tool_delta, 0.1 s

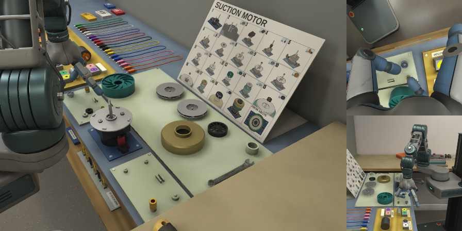R -328 503 860, 0 100 0, 45 0 89, 26, tips 0 -23 127, 124 0 138, 0 23 127, -124 0 138. Base. Camera 1349, 1 58 81, 100 -1 0

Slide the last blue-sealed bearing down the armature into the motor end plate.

R500500509500500500501t500500500i500500500m500500500r500500500 B500500500
